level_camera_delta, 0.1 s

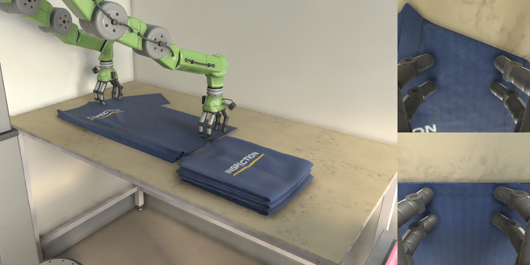R 67 615 1431, 0 100 0, -59 0 -81, 70, tips 19 -43 147, 18 44 146, -18 44 147, -18 -43 147. L -402 615 1796, 0 100 0, 60 0 80, 70, tips 18 43 147, 18 -43 147, -18 -43 147, -18 43 147. Base. Camera 631, 1 40 92, 100 -2 0

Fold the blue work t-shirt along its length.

R499504499500500500497t500502500i500497500m500497500r500502500 L500503499500500500497t500497500i500503500m500503500r500497500 B500500500
